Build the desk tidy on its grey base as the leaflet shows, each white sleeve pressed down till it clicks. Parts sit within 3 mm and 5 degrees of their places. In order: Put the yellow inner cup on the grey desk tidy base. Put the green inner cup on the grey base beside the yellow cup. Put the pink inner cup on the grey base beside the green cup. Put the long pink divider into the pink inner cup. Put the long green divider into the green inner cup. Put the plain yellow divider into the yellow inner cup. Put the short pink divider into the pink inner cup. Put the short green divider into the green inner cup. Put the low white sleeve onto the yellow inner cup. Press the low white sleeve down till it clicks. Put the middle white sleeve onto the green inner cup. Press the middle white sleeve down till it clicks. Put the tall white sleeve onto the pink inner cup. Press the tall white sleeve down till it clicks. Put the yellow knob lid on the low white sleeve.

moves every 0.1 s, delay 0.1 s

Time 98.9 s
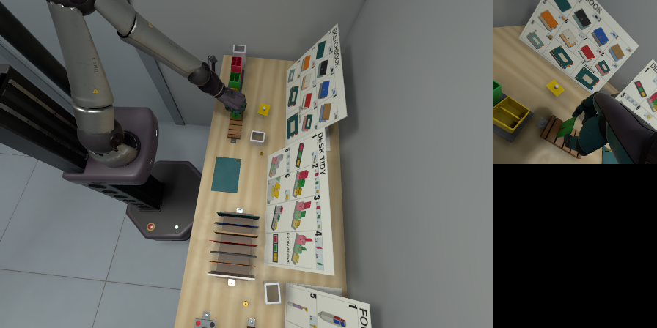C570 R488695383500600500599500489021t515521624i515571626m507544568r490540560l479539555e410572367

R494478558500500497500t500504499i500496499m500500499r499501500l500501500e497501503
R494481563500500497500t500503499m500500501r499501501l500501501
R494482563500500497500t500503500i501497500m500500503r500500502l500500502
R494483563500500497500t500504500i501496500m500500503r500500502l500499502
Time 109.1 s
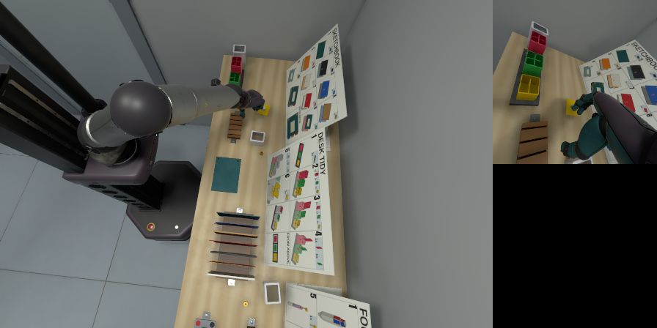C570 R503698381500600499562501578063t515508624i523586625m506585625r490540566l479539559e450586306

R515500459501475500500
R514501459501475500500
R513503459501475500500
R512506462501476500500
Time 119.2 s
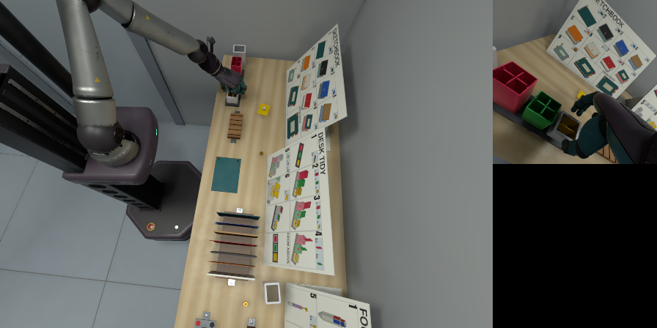C570 R485702411500600501599500487055t515512625i524581626m506581626r490540566l479539559e398587390

Rt500507500i500496500m500496500
Rt501511498i499494499m500494498r500500499
Rt500503500i500498500m500498500r500499500
Rt500509498i500493499m500494499r500500499l500500499
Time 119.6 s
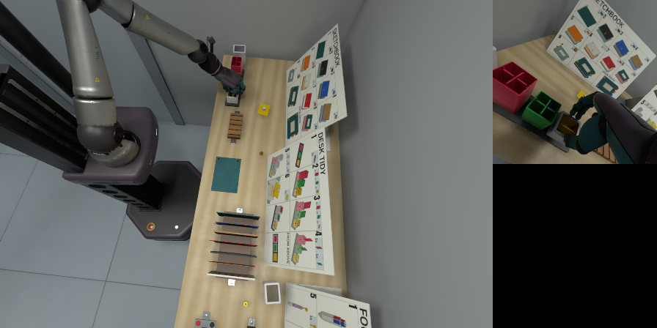C570 R485702411500600501599500487033t515524624i523571626m506571625r490540566l479539559e398587390

Rt499498500i501500500m500501500r500500501l500500501
Ri500501500m500501500l500500501
R499502499
R499507499t500498501
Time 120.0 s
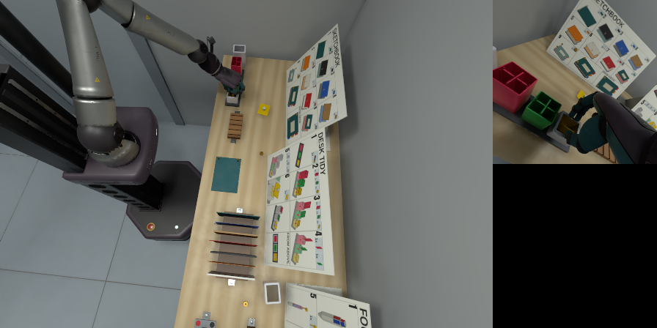C570 R485702411500600501599500488027t515526624i524568625m506569625r490540566l479539560e398587390

R499511500
R499515499
R499517499500499501500
R498517499m500500501
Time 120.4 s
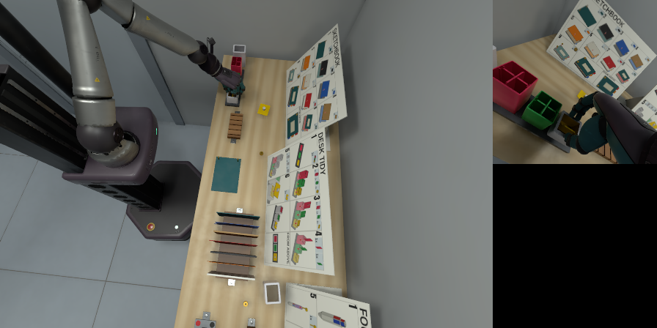C570 R485703411501600501599499487030t514523625i523568625m506569625r490540567l479539560e399588391

R498517500i501501501
Rt502504499i501502501
Rm500502502
Rt502505499i501503501
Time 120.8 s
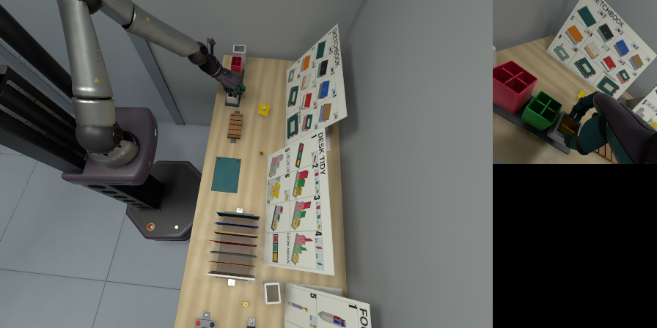C570 R485703411502600502599499488031t514522625i523567624m506567624r490540567l479539560e399589391

Rt501507499i501502501m500501501r500500499l500500499
R497516500499500502500t502513498i500498500m500498500r500500497l500500498
Rt502519496i500495500m500494499l501500497
Rt503524494i500493499m500492498r500500497
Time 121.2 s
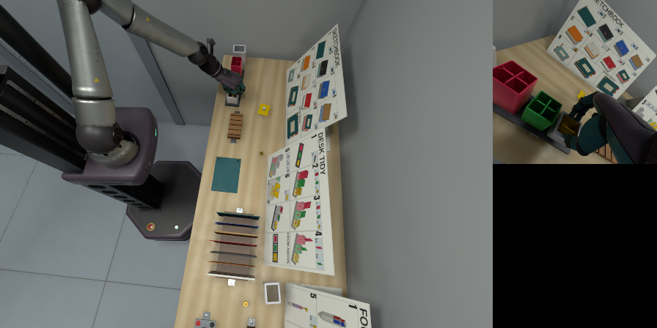C570 R485703411502600501599498488031t514522624i523567624m506568624r490540565l478539558e398589391

R497514499r500500497l501501497
R498506499t503520495i500493499m500499499r500500497
R499495497t502516497i500494500m500502501r500500497l500500498
R502482487t502512498i500495500m500504502r500500497l500500498
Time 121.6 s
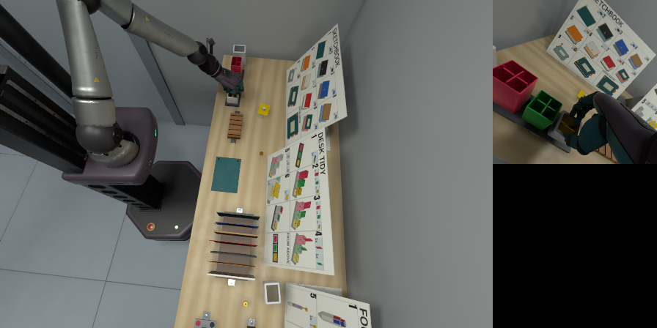C570 R485703411502600501599499487026t514524624i523569624m506561622r490540561l479540555e398589391

R506472473t502509498i500497500m500504502
R510472453500499501500t500496501i500506501m500507502r500501500l500501500
R510480440500498500500t499482502i500515501m500515501r500500502l500500504
R512488432500498500500t499475502i500519501m500519501r500500506l500499503
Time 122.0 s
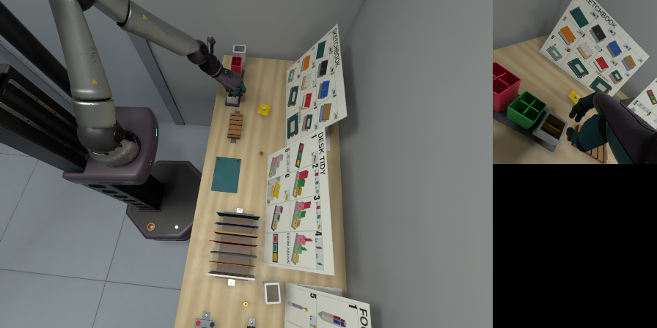C570 R486696402500600501599500488022t516531623i523568625m506568625r490540559l479540554e399582384

R512492430500498500500i500515500m500515500l500500502
R513493429500498500500t500489500l500500502
R512493428500498500500r500500502
R512493428500498500500l500500502
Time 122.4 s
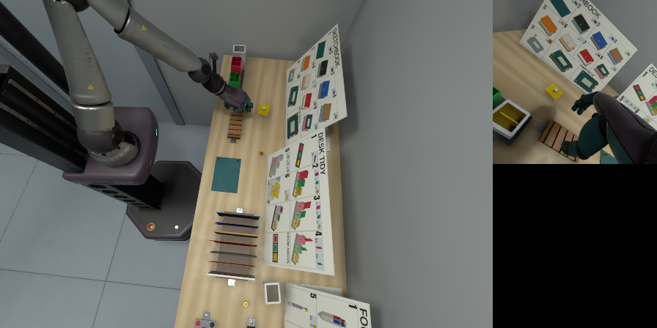C570 R490693380500600501600500491062t515509625i523586625m506585625r490540565l478540558e404575374

R512493428
R512493428500498500500
R512493429
R512493431500498500500
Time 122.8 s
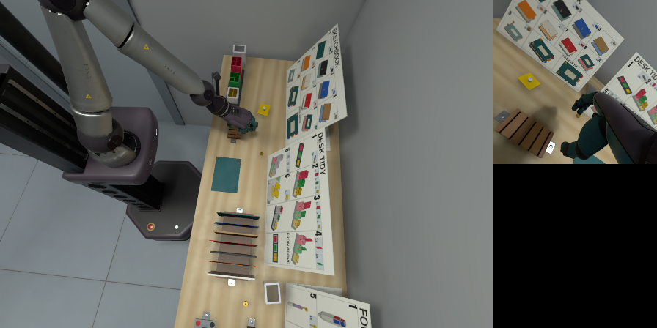C570 R494691357500600501600500493063t515508624i523586625m506586625r490540566l478540559e412570360

R512493434e518491445
R511493437500499499500
R511493439500499499500
R510494440e508498449
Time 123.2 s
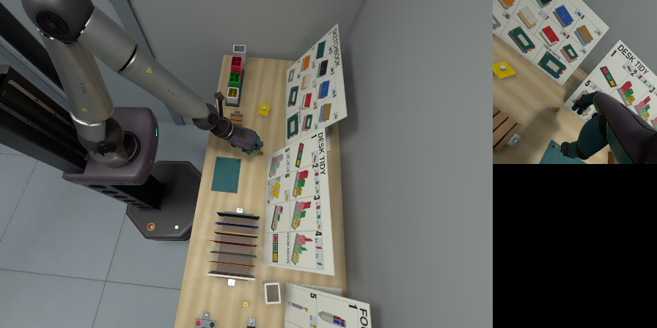C570 R498689336500600501600500495063t515508624i523586625m506586625r490540566l478540559e419566342

R511494438500499500500e508500457
R511493437500499500500
R511493434500498500500
R510494431
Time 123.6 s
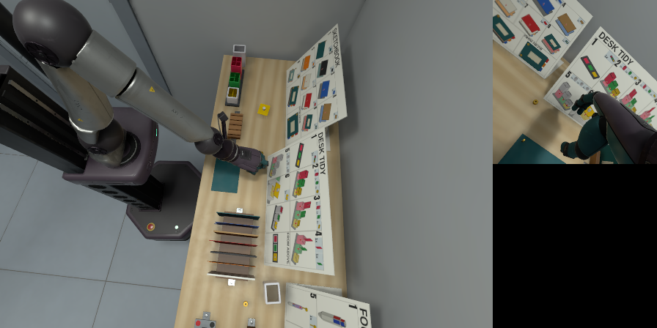C570 R502687316500600501600500496063t515508624i523586625m506586625r490540566l478540559e421566328

R510494428500498501500
R511494428
R511493428500498500500
R512493428
